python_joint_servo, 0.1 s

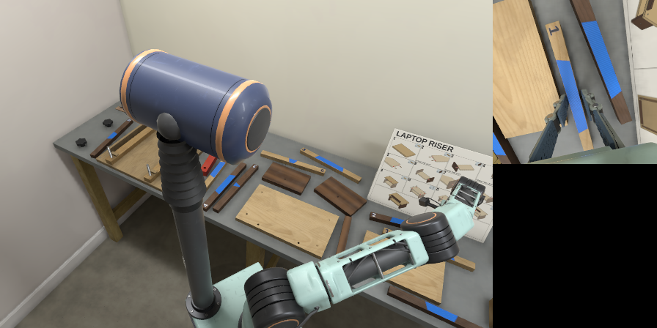R joints 16 73 41 50 -43 70 -105, 701 1 30, -1 -1 -100, 85 53 -1, 33. Torso joints 402. Base. Camera -171 -219 991, 37 63 -68, 87 -49 2
arm.servo_j([0.272, 1.267, 0.722, 0.866, -0.744, 1.218, -1.836])
arm.gripper.move(0.033)
torso.move(0.402)
base.move(0.000, 0.000, 0.000)

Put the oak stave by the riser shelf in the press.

arm.servo_j([0.283, 1.281, 0.752, 0.868, -0.778, 1.221, -1.824])
torso.move(0.403)
